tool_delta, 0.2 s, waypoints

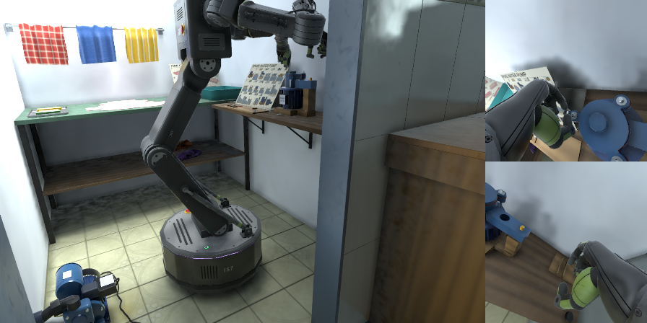R 322 -9 1332, 0 100 0, 87 0 50, 23, tips 17 21 106, 17 73 107, 6 44 74, -10 40 66, -21 39 60. L 239 32 1672, 0 100 0, -33 0 -95, 2, tips 18 -33 107, 19 -58 108, 6 -44 69, -10 -41 62, -22 -40 56. Base. Camera 1027, -1 32 95, 100 3 0

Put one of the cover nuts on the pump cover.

R500500500500500500501t500500500i500501500m500500500r500500500l500500500 L499499509500500500498t500498499i500502499m500500500r500501501l500500500 B500500500
